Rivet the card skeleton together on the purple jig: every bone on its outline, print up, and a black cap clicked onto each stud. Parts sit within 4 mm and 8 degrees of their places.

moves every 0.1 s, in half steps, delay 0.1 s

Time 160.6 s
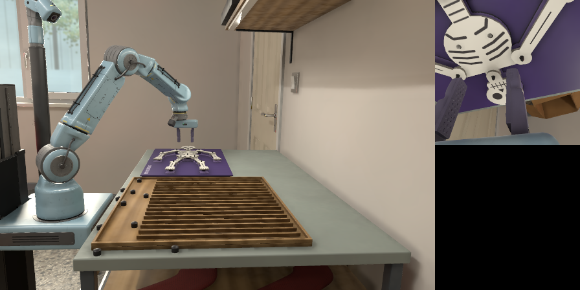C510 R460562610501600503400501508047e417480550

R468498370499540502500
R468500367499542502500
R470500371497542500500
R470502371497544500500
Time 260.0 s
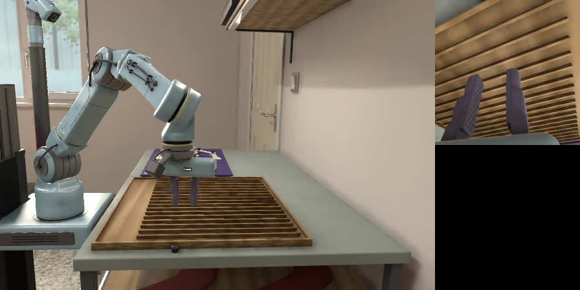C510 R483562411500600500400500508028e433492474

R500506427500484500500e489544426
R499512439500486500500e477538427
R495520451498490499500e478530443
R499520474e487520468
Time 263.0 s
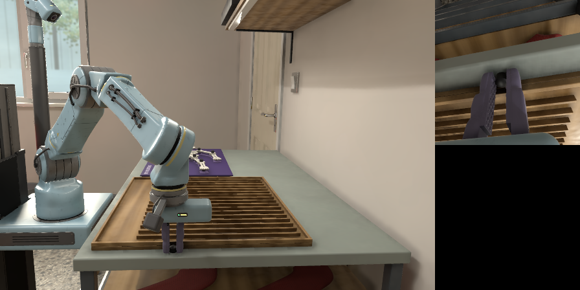C510 R481579396500600500400500491013e428503454

R499458512
R495440534
R492440567
R488450602
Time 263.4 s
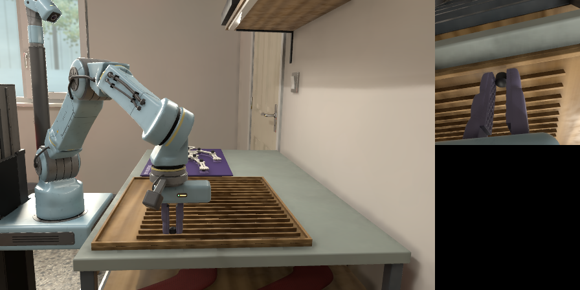C510 R480568401501600500400501491013e426498457

R484468623
R482482632
R483492635
R484498633
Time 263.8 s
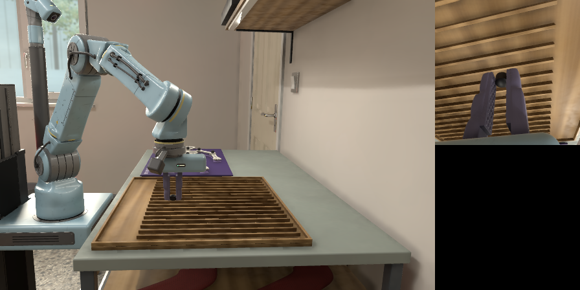C510 R477562428501600500400501491013e418482474

R483500631
R482500632
R481500634
R482500632
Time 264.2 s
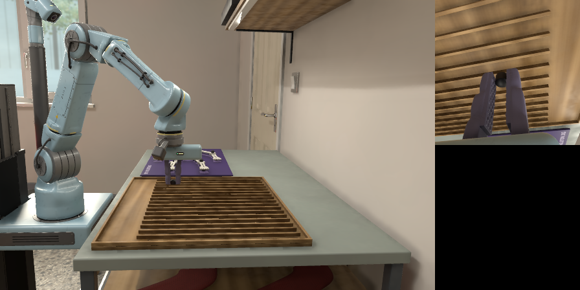C510 R473562456501600500400500491013e410473489

R484500633
R484500633
R484500633
R484500633
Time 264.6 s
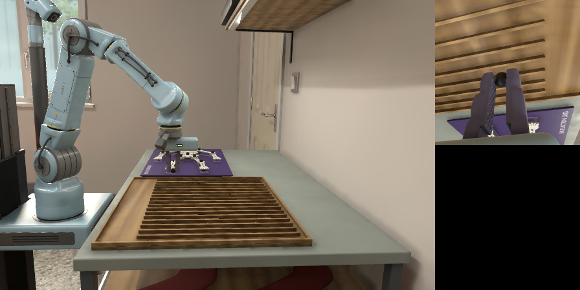C510 R469562485500600500400500491013e403468502

R482500632
R483500631
R483500631
R483500631
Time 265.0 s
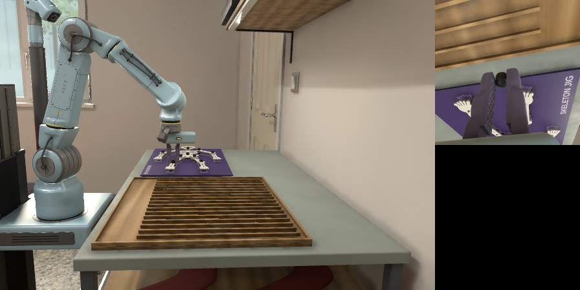C510 R465562514500600500400500491013e397466510

R483500631
R484500633
R485502622
R487506606
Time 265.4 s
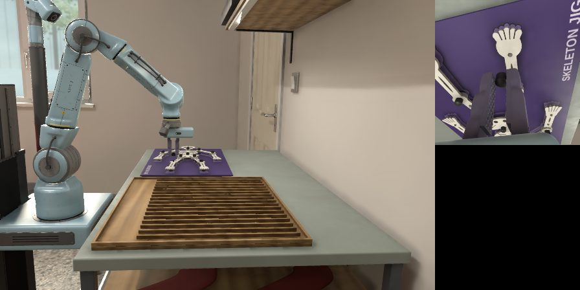C510 R462562543500600500400500491013e397466517

R492514577
R495522546
R497520520
R500510507
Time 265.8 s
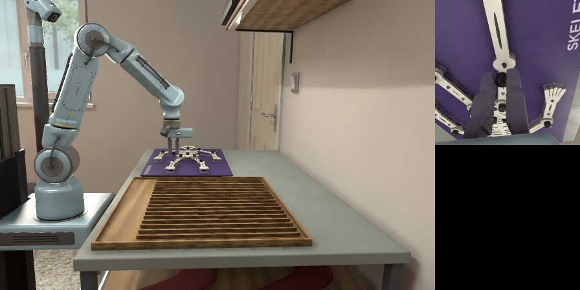C510 R460566557500600500400500491013e402467521

hold
hold
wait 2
R500510500
R499518502
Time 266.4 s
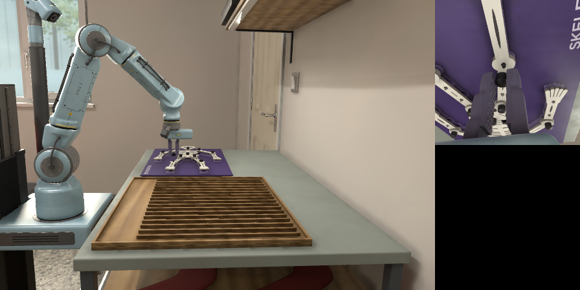C510 R460566558500600500400500491013e403467522

R499520502
R500516500
R500514500
R500514500
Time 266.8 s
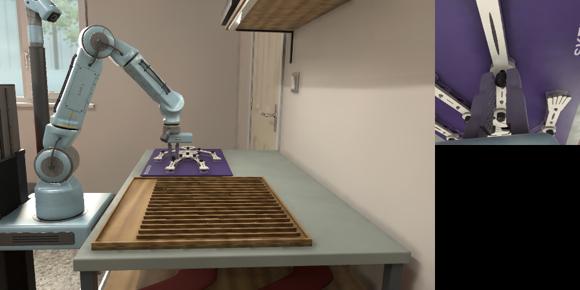C510 R460570558500600500400500491013e405468522

R500518500
R500522500
R500524500
R500528500
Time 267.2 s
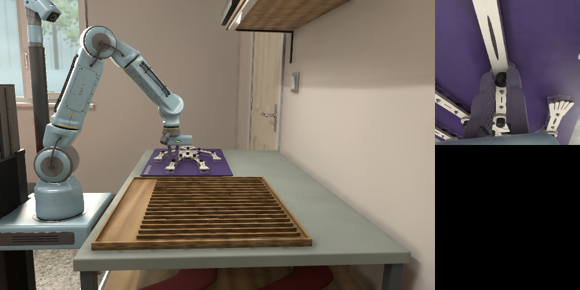C510 R459572558501600500400501492013e407469523

R500528500
R501526498
R501512498
R501500498
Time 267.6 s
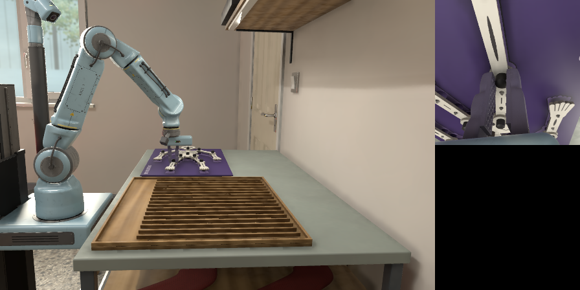C510 R459573558501600500400501491013e407469523

R500498500
hold
hold
R500500500500500500515
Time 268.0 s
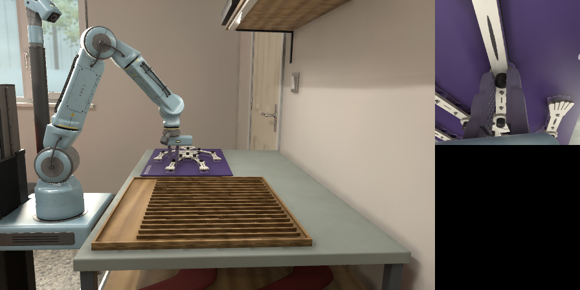C510 R459572558500600500400500491013e407469523

hold
hold
hold
R498498499
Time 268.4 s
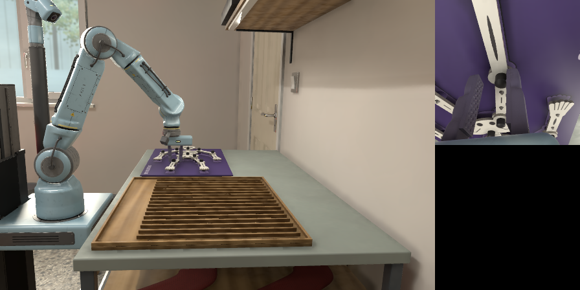C510 R459572558500600500400500491028e407469523

R496496499
R496488499
R497474500
R498454499
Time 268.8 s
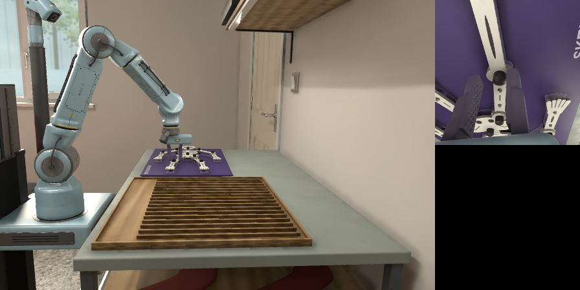C510 R459571558500600500400500491028e405468522

R494434498
R488420493
R480414490
R474420488
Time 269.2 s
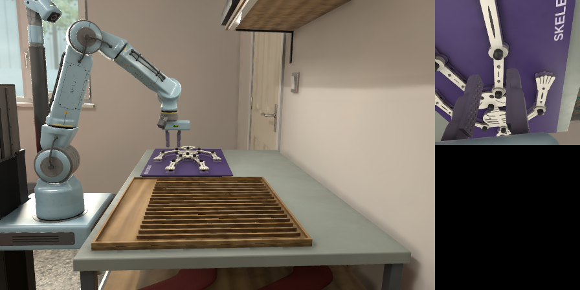C510 R457556557500600500400500491028e396465520

R472428487
R475444486
R482462491
R488480496
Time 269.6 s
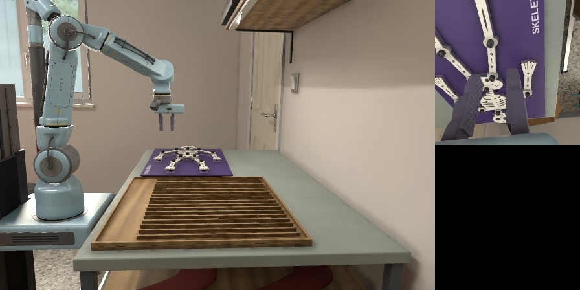C510 R451541554501600500400501491028e383463518

hold
hold
hold
R500500500
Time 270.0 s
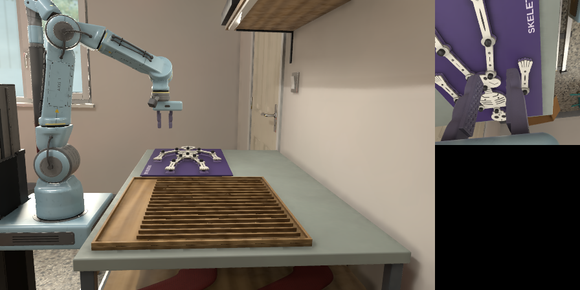C510 R450540553500600500400500491028e381463518

hold
hold
hold
hold
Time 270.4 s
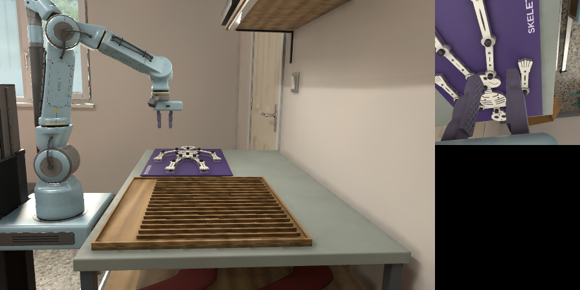C510 R450540553500600500400500491028e381463518

hold
hold
hold
hold
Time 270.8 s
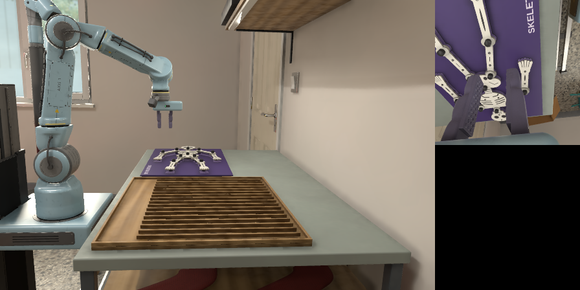C510 R450540553500600500400500491028e381463518

done
